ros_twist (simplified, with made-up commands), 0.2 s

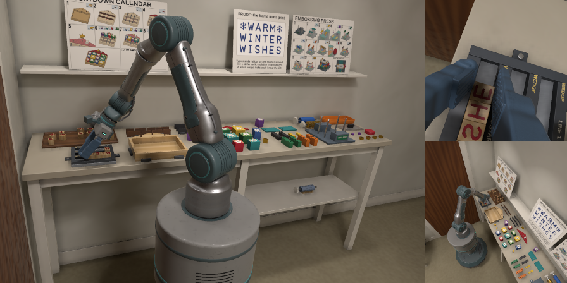R 347 442 41, -11 59 -80, 98 20 2, 23. Base. Camera -867 211 609, 90 -21 -38, -19 -98 9

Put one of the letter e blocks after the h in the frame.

twist: {linear: {x: 0.005, y: 0.001, z: 0.009}, angular: {x: 0.00, y: 0.00, z: 0.00}}
gripper: {position: 0.038}
cmd_vel: {linear: {x: 0.000, y: 0.000}, angular: {z: 0.00}}
